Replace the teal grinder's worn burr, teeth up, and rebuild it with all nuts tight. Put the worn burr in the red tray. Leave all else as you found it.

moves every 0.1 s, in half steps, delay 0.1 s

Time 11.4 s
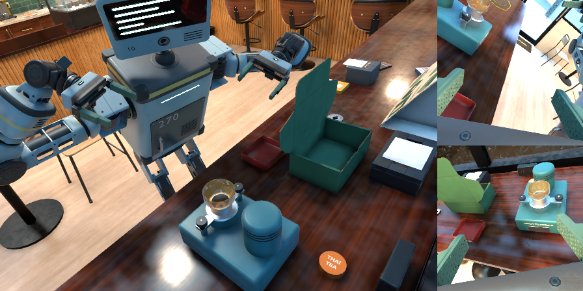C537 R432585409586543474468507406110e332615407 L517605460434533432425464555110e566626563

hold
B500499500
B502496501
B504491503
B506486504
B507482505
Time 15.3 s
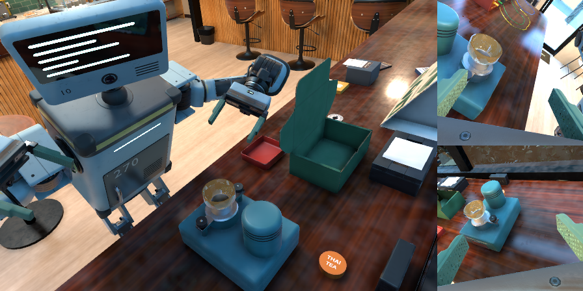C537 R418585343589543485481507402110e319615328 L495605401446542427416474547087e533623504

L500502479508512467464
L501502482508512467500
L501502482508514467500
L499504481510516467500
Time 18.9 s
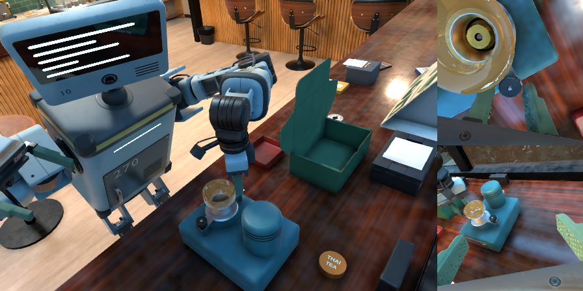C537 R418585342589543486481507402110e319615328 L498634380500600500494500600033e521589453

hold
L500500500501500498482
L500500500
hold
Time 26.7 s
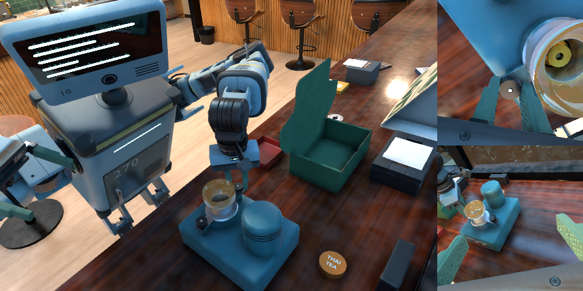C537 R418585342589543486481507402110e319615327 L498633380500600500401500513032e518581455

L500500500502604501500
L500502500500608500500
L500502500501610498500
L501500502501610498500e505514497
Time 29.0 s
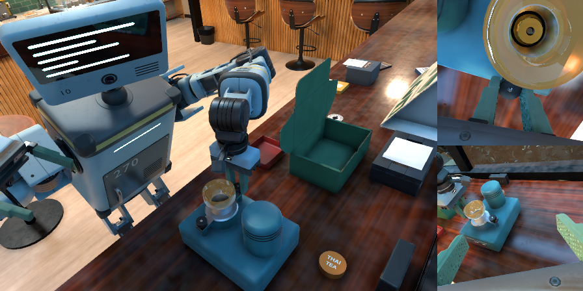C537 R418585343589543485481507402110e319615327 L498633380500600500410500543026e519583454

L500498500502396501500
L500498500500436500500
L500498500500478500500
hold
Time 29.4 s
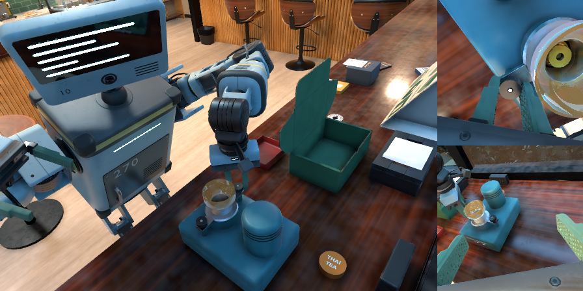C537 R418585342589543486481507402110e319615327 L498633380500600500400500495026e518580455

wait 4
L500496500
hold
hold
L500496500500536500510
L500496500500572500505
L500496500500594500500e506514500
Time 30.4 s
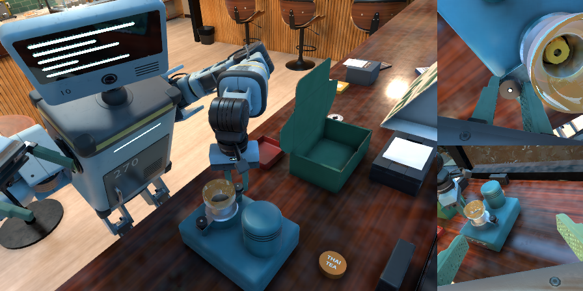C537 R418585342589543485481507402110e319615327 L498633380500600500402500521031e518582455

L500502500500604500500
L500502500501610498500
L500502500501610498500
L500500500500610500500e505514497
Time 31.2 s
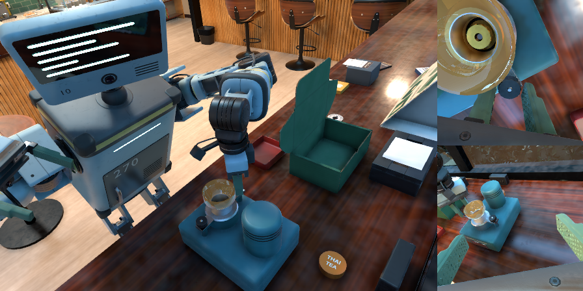C537 R418585343589543486481507402110e319615327 L498633380500600500495500600031e520588453

L500500500
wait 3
L500502500
hold
hold
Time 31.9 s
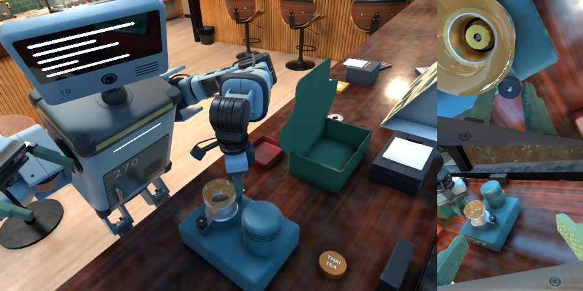C537 R418585342589543486481507402110e319615327 L498633380500600500495500600031e520588453

hold
L500500500500464500489
L500498500500426500500
L499498502500404500500
L499498502500396500500e494478506
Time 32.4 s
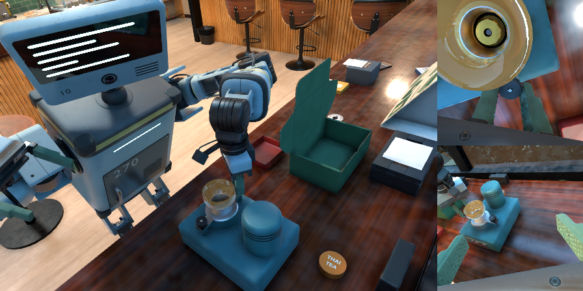C537 R418585342589543486481507402110e319615327 L498633380500600500460500592026e520587454

L499498502500392500493
L499498502500390500504
L499498502500390500500
L499498502500396500500e490476505
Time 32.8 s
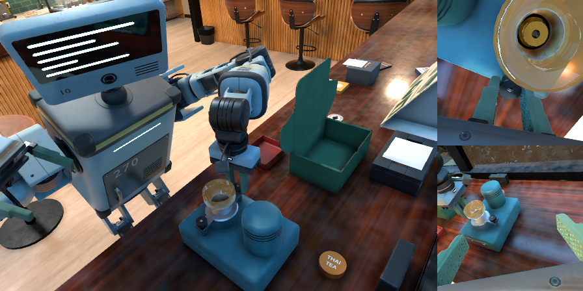C537 R418585342589543486481507402110e319615327 L498633380500600500406500533026e519582454

L499498502500436500500
L499498502500478500500
hold
hold
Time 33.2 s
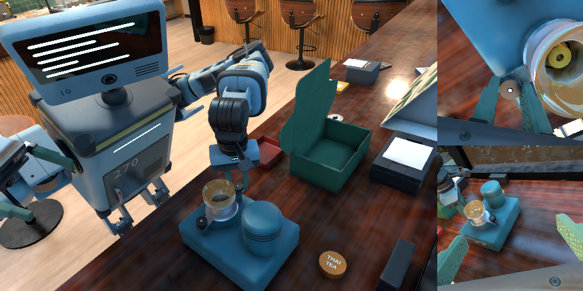C537 R418585342589543486481507402110e319615327 L498633380500600500400500494026e518580455

hold
hold
L499498502500536500510
L499498502500574500505
L500500500500596500500
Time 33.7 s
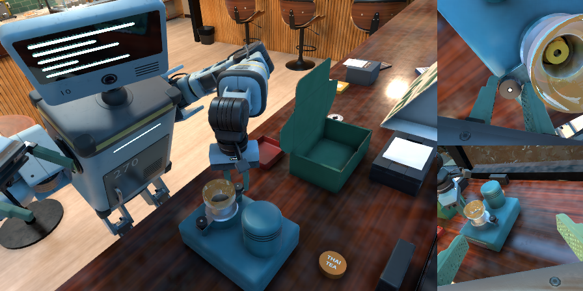C537 R418585342589543486481507402110e319615327 L498633380500600500402500520036e518582455

L500502500500606500500e506518494
L500500500501610498500
L500500500501610498500
L500500500500610500500
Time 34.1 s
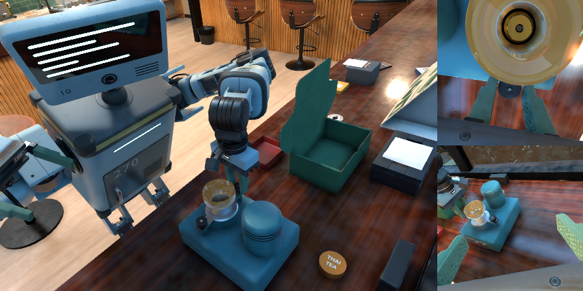C537 R418585342589543486481507402110e319615327 L497633380500600500448500585031e520586454

L500500500500602500500e505516497
L502500501500564500500
L500500500500524500500
hold
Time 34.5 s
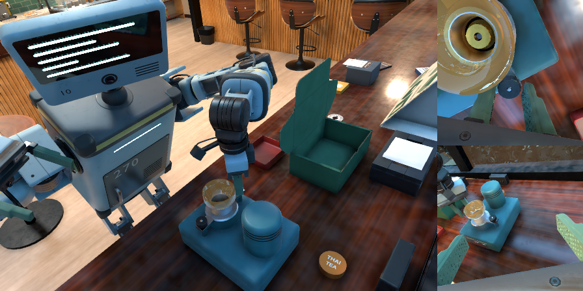C537 R418585342589543486481507402110e319615327 L498633380500600500495500600031e521589453

hold
L500500500500462500489
L500500500500426500500
L500500500500406500500e493480502
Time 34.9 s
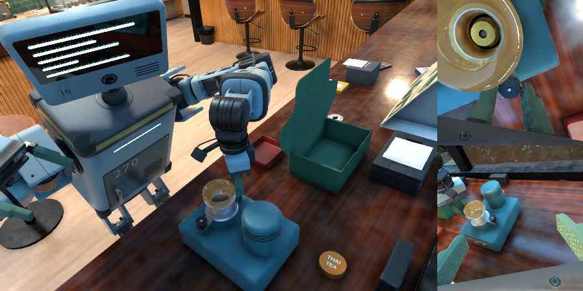C537 R418585342589543486481507402110e319615327 L498633380500600500468500595026e520588454

L499500502502394501500
L499500502501390502500
L499500502499390502494e493478504
L499500502500390500500
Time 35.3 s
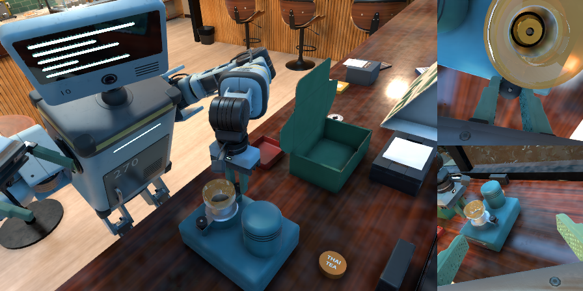C537 R418585342589543486481507402110e319615327 L498633380500600500409500543025e519583455

L499500502502398501500
L499500502502436501500
L499500502500476500500
hold
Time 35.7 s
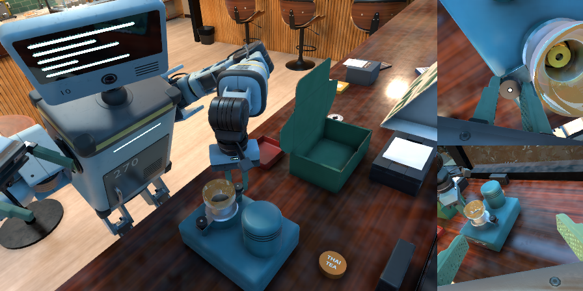C537 R418585342589543486481507402110e319615327 L498633380500600500400500494025e518581455

hold
L499500502500538500510
L500500500500574500506
L502500501500596500500e504514493
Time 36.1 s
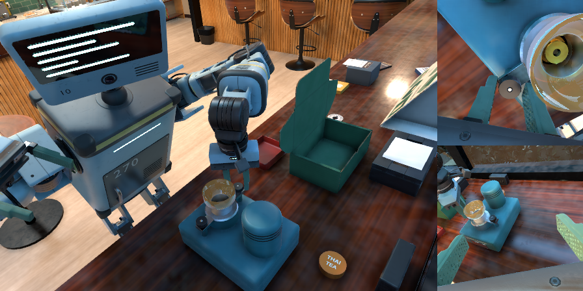C537 R418585343589543486481507402110e319615327 L498633380500600500402500521031e519582455

L500500500501606498500
L500500500501610498500
L500500500500610500500
L500500500500610500500
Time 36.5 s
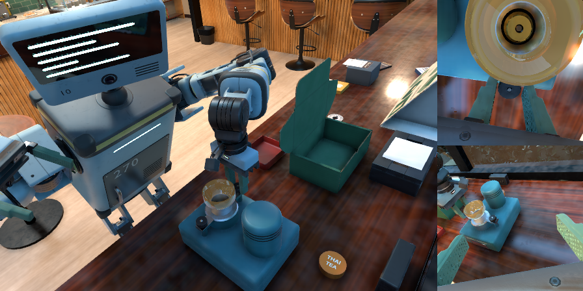C537 R418585342589543485481507402110e319615328 L498633380500600500448500585031e520587454

L500500500500602500500e504514495
L500500500501564498500
hold
L500502500500504500500
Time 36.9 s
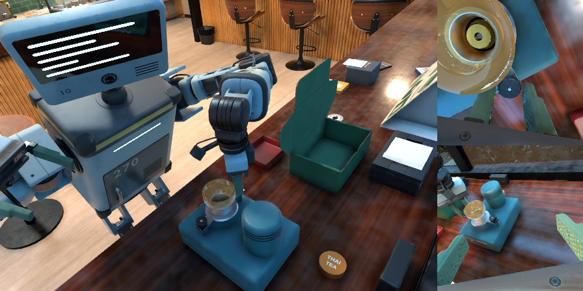C537 R418585342589543486481507402110e319615327 L498633380501600500494500600031e521588453

hold
hold
L500500500500464500489
L500500500500426500500
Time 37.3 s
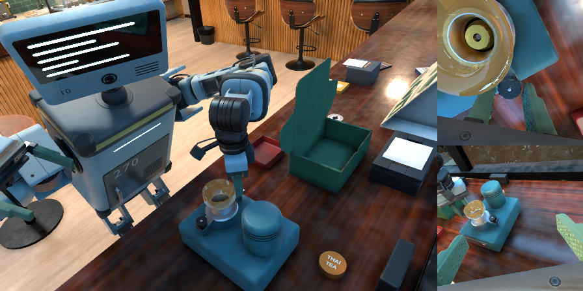C537 R418585342589543486481507402110e319615327 L498633380500600500485500599027e521588453

L500498500499404502500e494480505
L500498500499394502500
L500498500502390501500
L500498500502390501493
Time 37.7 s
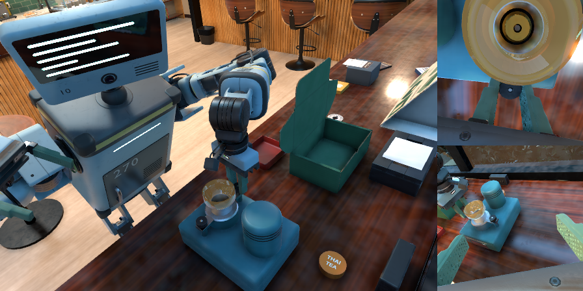C537 R418585343589543486481507402110e319615327 L498633380500600500420500560026e519584454

L500498500499390502504e491476503
L500498500499398502500
L500498500500436500500
L500498500500476500500
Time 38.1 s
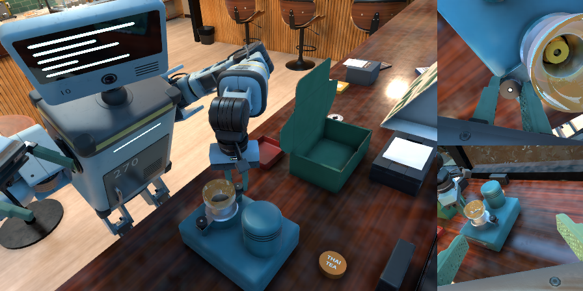C537 R418585343589543486481507402110e319615327 L498633380500600500400500496026e518581455

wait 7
L500496500
hold
hold
L500496500500536500510
L500496500500574500505
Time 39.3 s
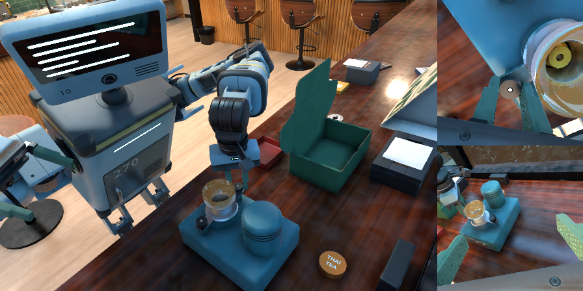C537 R418585342589543486481507402110e319615327 L498633380500600500400500497026e518581455

L500496500500596500500
L500502500500604500500e506516495
L500502500500608500500
L500502500501610498500
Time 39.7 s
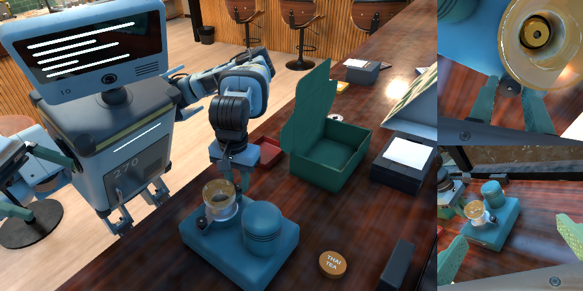C537 R418585342589543486481507402110e319615327 L498633380500600500424500565031e519585454

L500502500501612498500
L500502500500604500500
L500500500500564500500
L500500500500522500500
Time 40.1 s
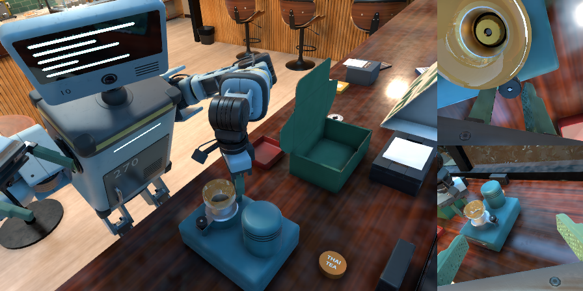C537 R418585342589543486481507402110e319615327 L498633380500600500491500600031e521589453

hold
hold
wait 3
L500502500
Le499496502
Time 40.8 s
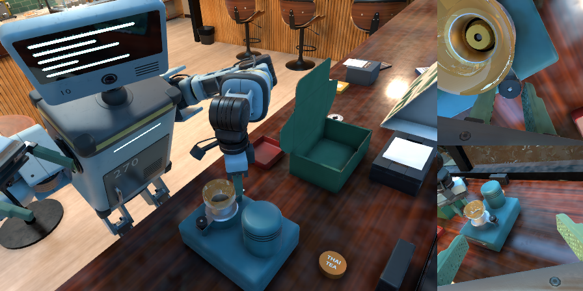C537 R418585342589543486481507402110e319615327 L498633380500600500494500600031e521589453

hold
hold
hold
L500500500500464500489
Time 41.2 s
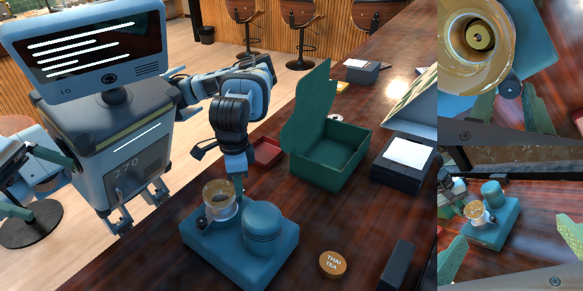C537 R418585342589543486481507402110e319615327 L498633380500600500494500600031e521589453

L500500500500426500500
L499498502500406500500e494478506
L500498500500396500500
L500498500499390502493
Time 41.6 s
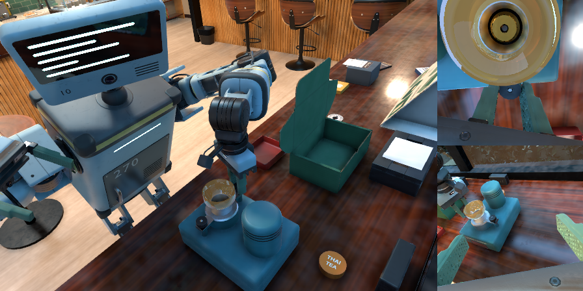C537 R418585342589543485481507402110e319615327 L498633380500600500435500576026e519585454

L500498500499390502504
L500498500500390500500e491476503
L500498500500398500500
L500498500500436500500
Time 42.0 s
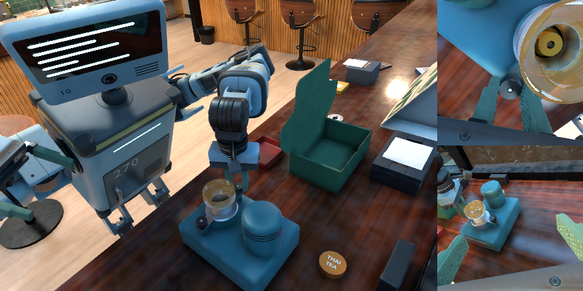C537 R418585342589543486481507402110e319615327 L498633380500600500400500505026e518581455

L500498500500476500500
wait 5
L500496500
hold
hold
L500496500500536500510
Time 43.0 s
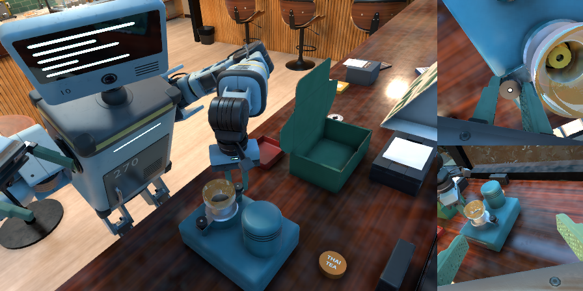C537 R418585342589543486481507402110e319615327 L498633380500600500400500494026e518581455

L500496500500574500505
L499500502500596500500e507516498
L500502500500604500500
L500502500501608498500
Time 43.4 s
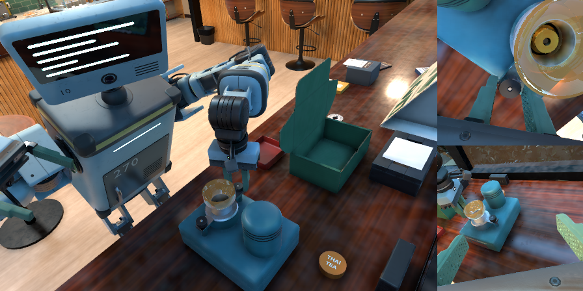C537 R418585342589543486481507402110e319615327 L498633380500600500412500548031e519584454

L500502500501610498500
L500500500501610498500e504514495
L500500500500604500500
L500500500502564501500
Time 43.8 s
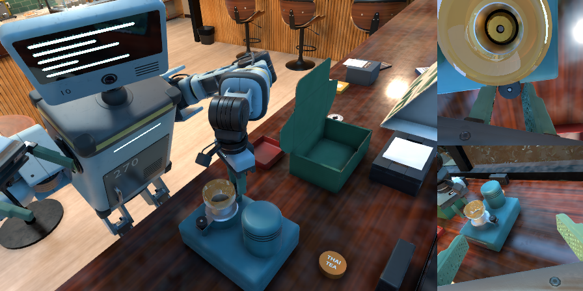C537 R418585342589543486481507402110e319615327 L498632380500600500475501597031e520588453

L500502500502522501500
L500500500500504500500
hold
L500500500500494500489
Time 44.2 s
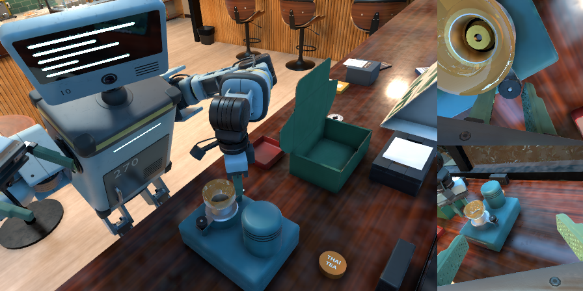C537 R418585342589543486481507402110e319615327 L498633380500600500495500600031e521589453

L500500500500464500500
L499500502500430500500
L499500502500406500500e494480505
L499500502500394500493
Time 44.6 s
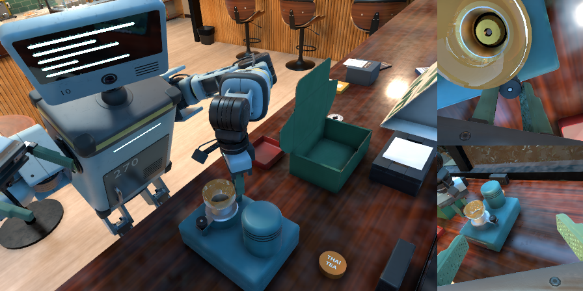C537 R418585342589543486481507402110e319615327 L498633380500600500460500592026e520586454

L500500500500390500504
L500498500499390502500
L500498500499390502500e490474505
L500498500500398500500
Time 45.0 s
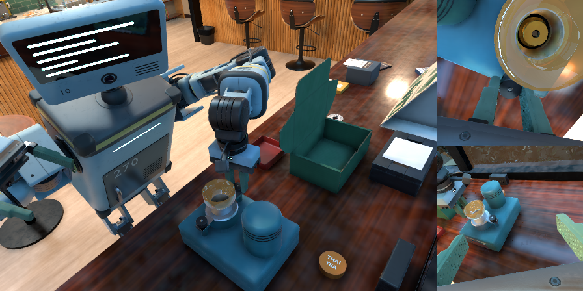C537 R418585343589543486481507402110e319615327 L498633380500600500406500533026e518582455

L500498500500436500500
L500498500500476500500
hold
hold
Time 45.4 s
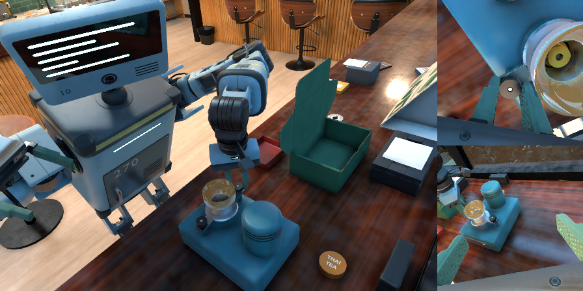C537 R418585342589543486481507402110e319615327 L498633380500600500400500494026e517580455

L500500500500536500510
L500500500500574500505
L500500500500596500500
L500500500500606500500
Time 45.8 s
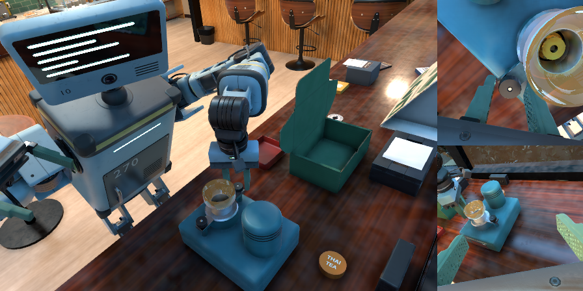C537 R418585343589543486481507402110e319615327 L498633380500600500404500530031e519583454

L500500500501610498500e506518495
L500500500501610498500
L500502500501610498500
L500500500500602500500e504514495
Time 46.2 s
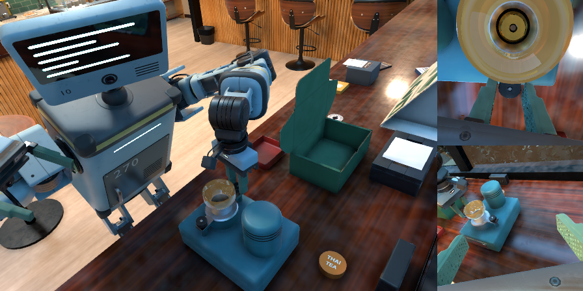C537 R418585342589543486481507402110e319615328 L497632380500600500457500590031e520588453

L500500500500564500500
hold
hold
L500500500500500500500
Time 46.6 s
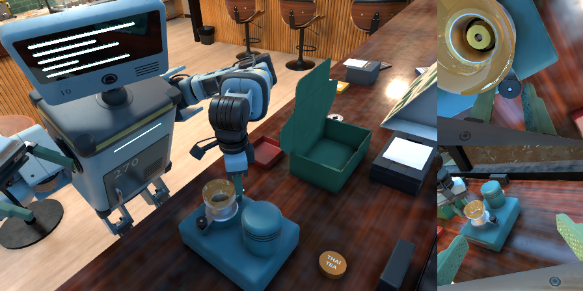C537 R418585342589543486481507402110e319615327 L498633380500600500494500600031e520589453

hold
L500500500500494500489
L500500500500464500500
L499500502500430500500
L499500502500408500500
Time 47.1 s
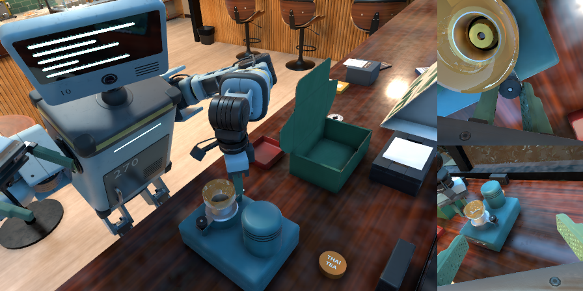C537 R418585342589543486481507402110e319615327 L498633380500600500476500597026e520588453

L499500502499396502493e493476504
L499500502499390502504
L500500500499390502500
L499500502502390501500
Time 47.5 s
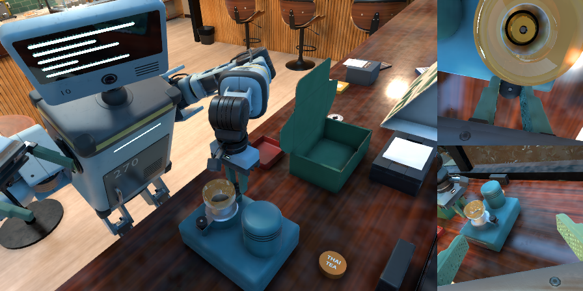C537 R418585342589543486481507402110e319615327 L498633380500600500414500552026e519583454

L499500502502396501500
L499500502499436502500
L499500502499478502500
hold
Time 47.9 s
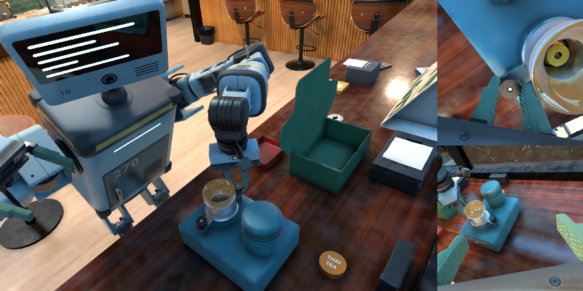C537 R418585342589543486481507402110e319615327 L498633380500600499400500495026e518581455

L499500502502500501500
L499500502502506501510
L499500502502536501505e499502496
L500500500500570500500
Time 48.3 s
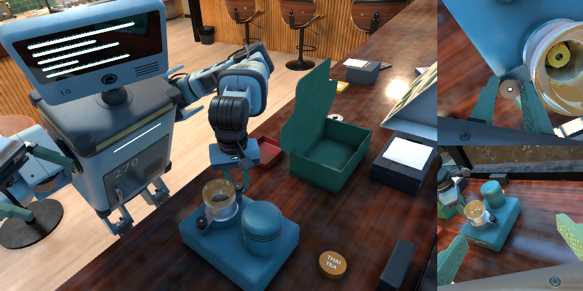C537 R418585342589543486481507402110e319615327 L498633380500600500400500499036e518581455

L501500498500594500500
L501500498500604500500
L500500500500608500500e505514497
L499500502501610498500
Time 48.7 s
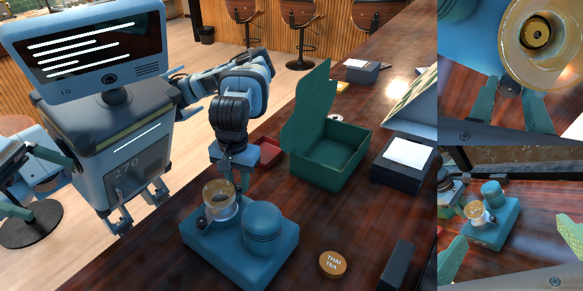C537 R418585342589543486481507402110e319615327 L498633380500600500424500565031e519585454

L500500500501610498500
L500502500500604500500
L500500500500564500500
L500500500500522500500
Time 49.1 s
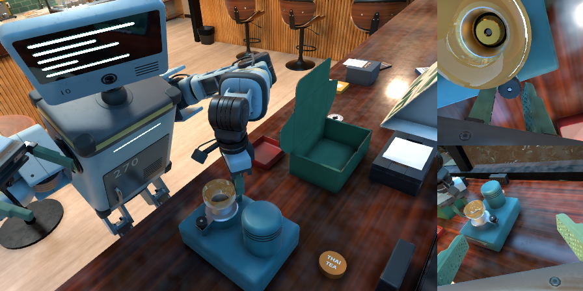C537 R418585342589543486481507402110e319615327 L497633380500600500491500600031e521589453

hold
L500500500
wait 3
L500502500
hold
